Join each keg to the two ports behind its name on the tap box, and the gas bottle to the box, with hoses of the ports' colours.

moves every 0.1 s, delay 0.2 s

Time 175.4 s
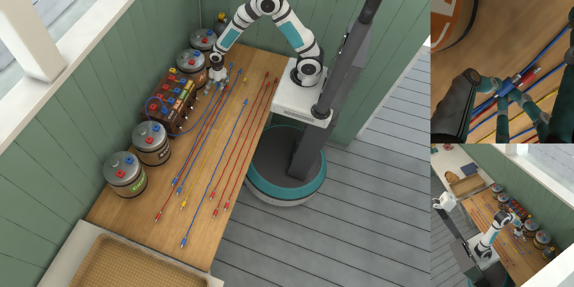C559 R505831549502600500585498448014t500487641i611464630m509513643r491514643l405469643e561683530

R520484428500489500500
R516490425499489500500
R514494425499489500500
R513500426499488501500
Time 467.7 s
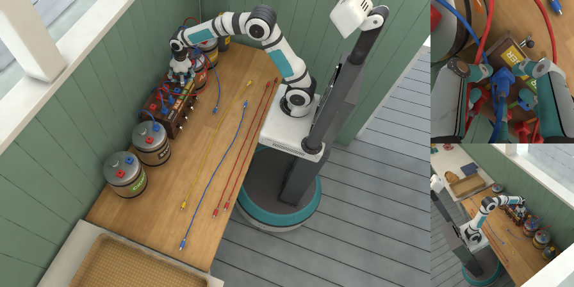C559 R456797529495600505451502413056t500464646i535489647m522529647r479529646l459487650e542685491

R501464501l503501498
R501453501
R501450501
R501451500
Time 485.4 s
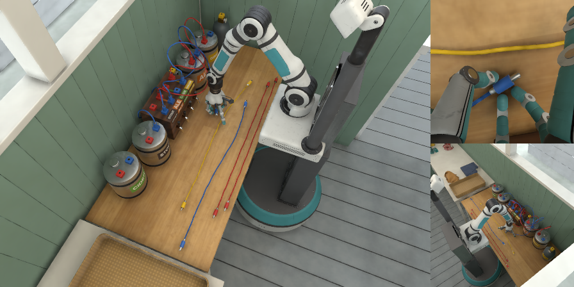C559 R500845513500600490400499491028t500478647i611464631m513518647r488518646l387463629e539691499

Rt500502500m499499500r499500501
Rt500505500m497496500r502497501
Rt500505500
Rt500505500m497496500r502496500
Rt500506500m497496500r503496500
Rt500501500m499497500r502496500
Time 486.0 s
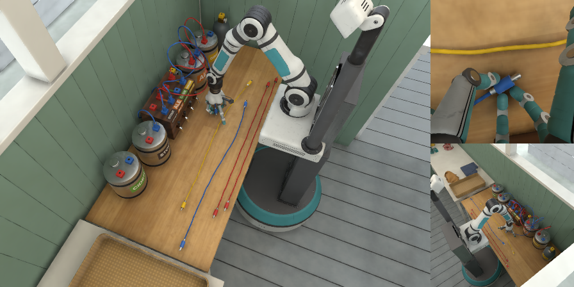C559 R500845513500600491400499491022t500481647i613463629m511516647r489516647l387463629e539691499

Rt500502499m499498499r500499500
Rt500514491i498501502m493488492r506490493l502501502
Rt500528480i494502505m485479483r513481484l506502505
R502501500t500536469m481472474r519474475
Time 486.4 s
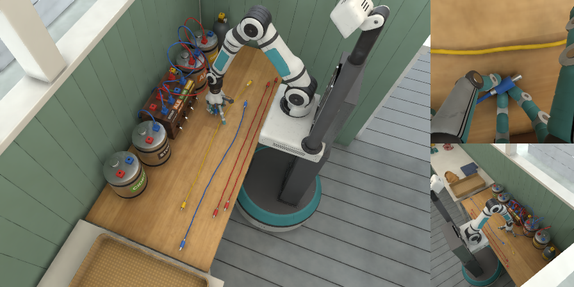C559 R500845513500600491400499491018t500483647i613463629m510514648r491513647l387463629e539691499

Rt500535471i494502505m482473476r517475477l506502505
Ri494502505r516475478l506502505
Ri494502505m484473477l506502505
Ri494502504l506502504
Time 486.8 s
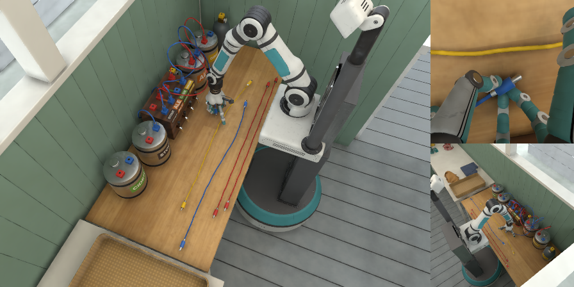C559 R500845513500600490400500491013t500486645i607465634m507513645r493513645l393465634e539691499

Ri494502504r515474478l506502504
Ri493502504l506502504
Ri493502504l507502504
R501500500i493502504m485473477
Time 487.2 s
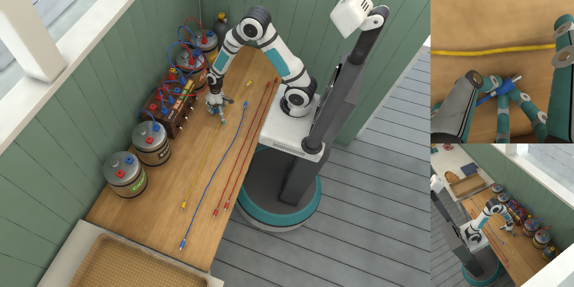C559 R500845513500600490400500491013t500486645i600468639m507513645r493513645l399467638e539691499

R501501500i494502503r514474478l507502504
hold
hold
Ri507498496m485472477l506502504
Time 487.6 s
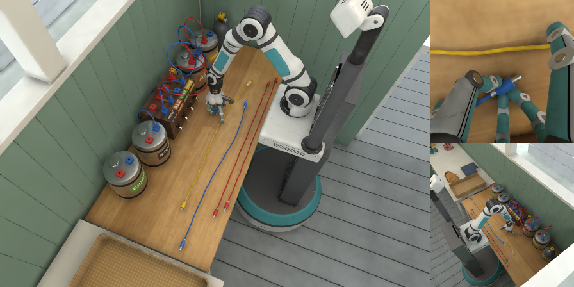C559 R500845513501600491400500491013t500486645i592470644m507513645r493513645l401468640e539691499

Ri515495490
Ri516495489
Ri515495489
Ri510497492l506502503
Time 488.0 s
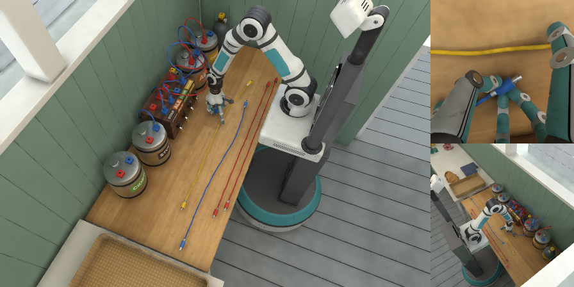C559 R500845513501600491400500491013t500486645i599468639m507513645r493512645l401468640e539691499

hold
hold
Rl505502503
hold
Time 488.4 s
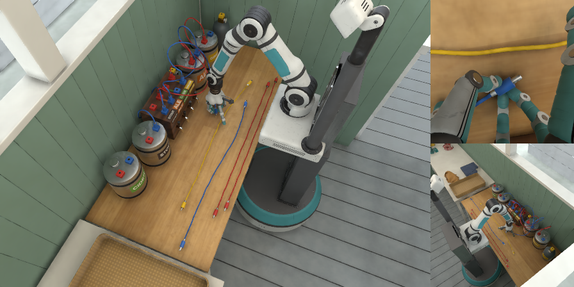C559 R500845513501600491400500491013t500486645i611464630m507513645r493512645l402468640e539691498

hold
R501491499
R501479499
R501461500502500499500
R503448502506500498500
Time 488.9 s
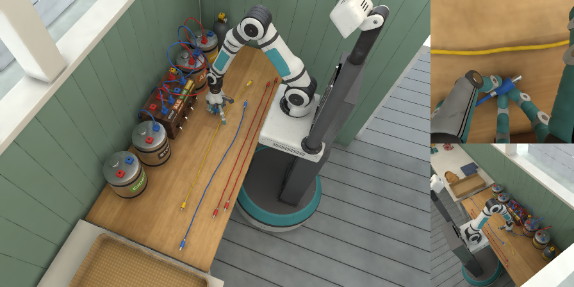C559 R500843513501600491400500491013t500486645i612464629m507513645r493512645l405469642e539690498

R512440508507499501500
R522440516507498505500
R531442525506497507500
R536445530507496508500
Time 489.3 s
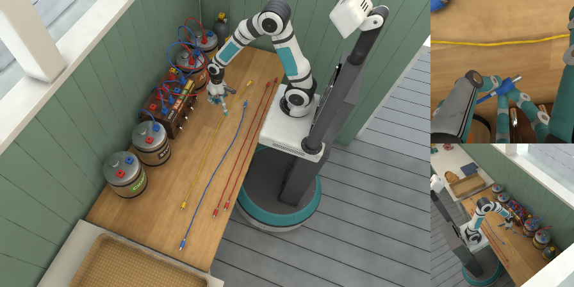C559 R505818516498600500401498490013t500486645i612464629m507513645r493512645l406470643e561674487

R535446534508496509500
R532446537510495509500
R526446542513493508500
R520446547516490507500
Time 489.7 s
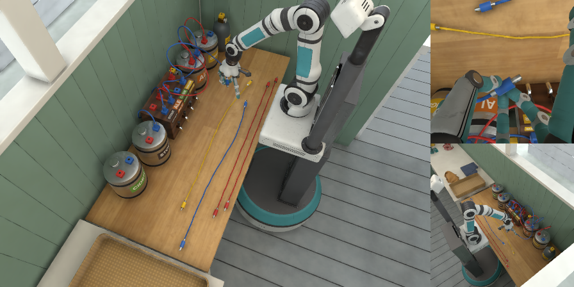C559 R517798528487599509402488484013t500486645i612464629m507513645r493512645l406470643e582668478

R512448551519487505500
R505450555522484504500
R497453557525481502500
R491455559528480501500
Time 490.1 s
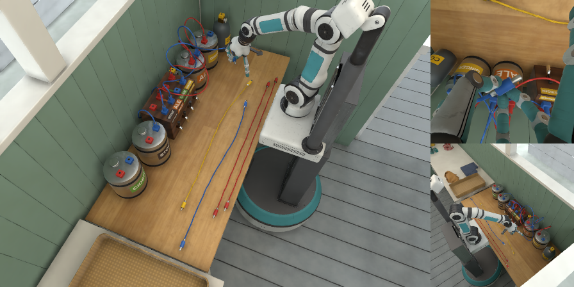C559 R524775548474592529407485465013t500486645i612464629m507513645r493512645l406470643e598667465

R484459560528484502500
R478464561527490505500
R473470561525496509500
R470475561524500513500
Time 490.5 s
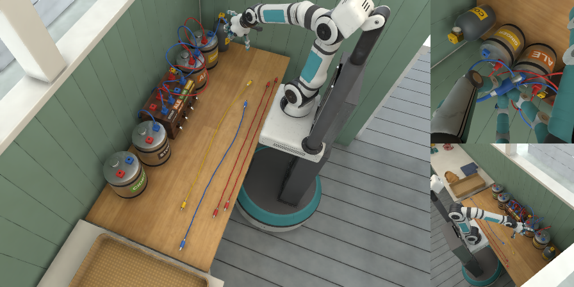C559 R518755576460572556420503440013t500486645i612464629m507513645r493512645l406470643e596667466

R469491558521501514500
R470511554518500513500
R474533544512498510500
R479549533505497506500
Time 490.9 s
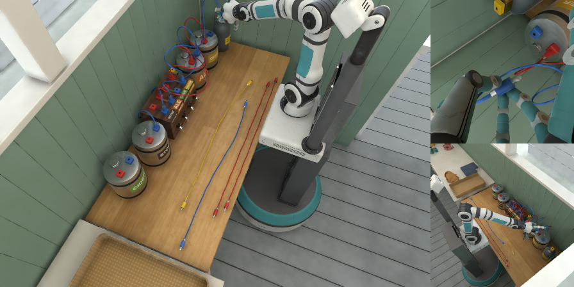C559 R507749598451548572420507441013t500486645i612464629m507513645r493512645l406470643e589667477

R483552523501497503500
R487546517500498502500
R490535512
R493525509
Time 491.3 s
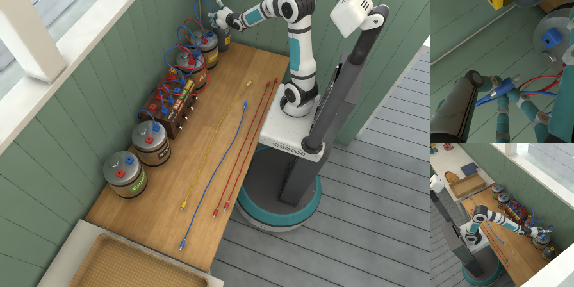C559 R498767611445539574421505438013t500486645i612464629m507513645r493512645l406470643e575673499

R496514504
R499505501
hold
R501500499
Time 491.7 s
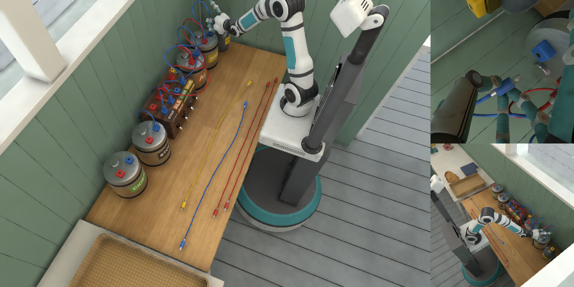C559 R495776615444539573422505438013t500486645i612464629m507513645r493512645l406470643e569679509

hold
hold
hold
hold
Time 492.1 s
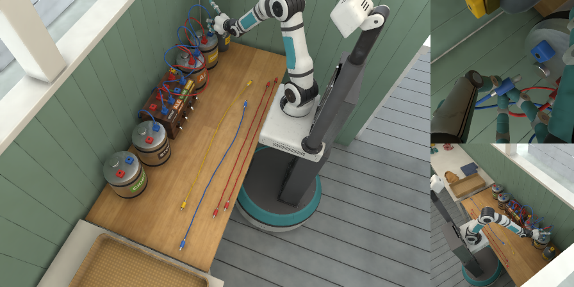C559 R495777615444539573422505438013t500486645i612464629m507513645r493512645l406470643e568679509

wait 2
R500509501506498505500
R499519502512496509500
R499526502515496512500
R499524502515496512500
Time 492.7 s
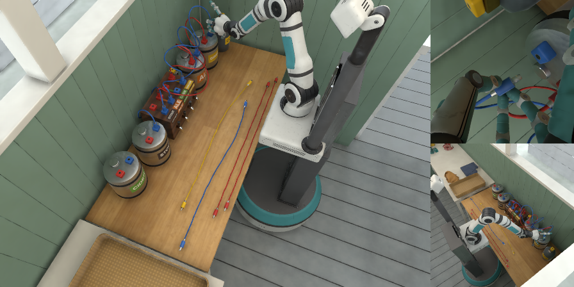C559 R495779615441532574423505437013t500486645i612464629m507513645r493512645l406470643e568680511

R500519501510498508500
R501512500
R501506498
R501505498
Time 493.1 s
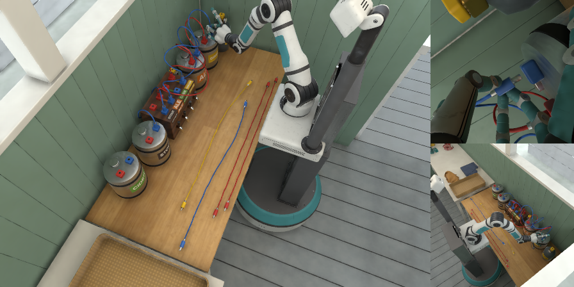C559 R494788616436512576425506435013t500486645i612464629m507513645r493512645l406470643e561692524

R501504499
R501503500
hold
hold
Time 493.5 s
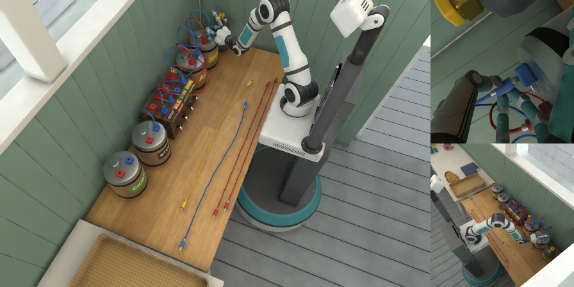C559 R494790616435511576425506435013t500486645i612464629m507513645r492512645l406470643e560694526

hold
R501503499
R501504499
R501505499
R501506499499500500500
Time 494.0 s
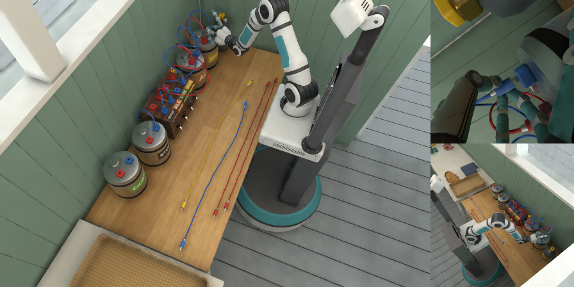C559 R494790616435511576424506435013t500486645i612464629m506513645r492512645l406470643e560694526

hold
hold
hold
Rt500505493m504504499r496506499
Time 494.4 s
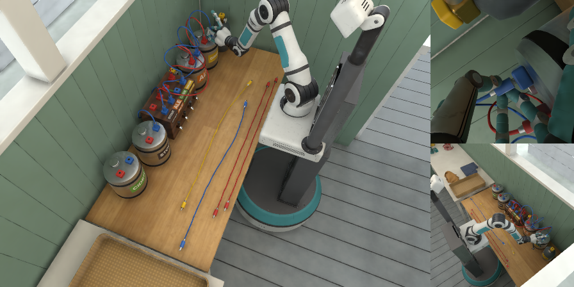C559 R494791616435511576424505435013t500486645i612464629m506513645r492512645l406470643e560695527

Rt500487497m506508500r494508500
Rt500487497
Rt500486496m506507499r494507499
Rt500493502m507509500r495506500
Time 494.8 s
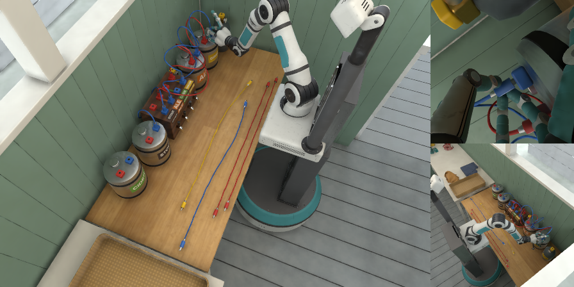C559 R494792616435512576424505435023t500481642i612464629m509517644r489517644l406470643e560695527

Rt500500504m508510501r498503501
Rt500503505m509513503
Rt500504502m507514505r501499501
Rm504512505
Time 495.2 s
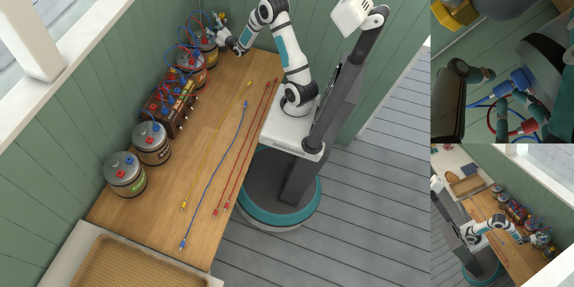C559 R495792616435512575425505435039t500472644i612464629m515521643r484523644l406470643e560695527

Rm499508504
Rm496505503
Rm494502502
Rm493500500
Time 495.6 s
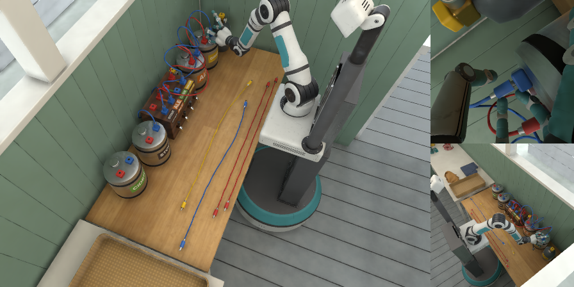C559 R495792616435512575425506434038t500475645i612464629m516525646r485522645l406470643e560695527

R499497499m493498498
R500495499499501500500m495497496
R500493499495502497500m499499496
R500492499490503492500m505501497
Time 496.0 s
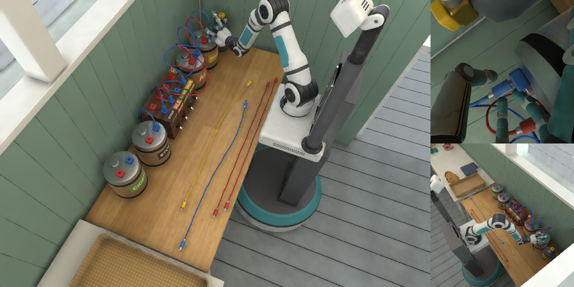C559 R495792616435512575425506434035t500475645i612464629m511522647r485522645l406470643e560695527

R499490500484505487500m509504499
R499489500480508484500m512506501
R499489500478507484500t500500501m505503503
R499490500477505484500m499500503r500500501
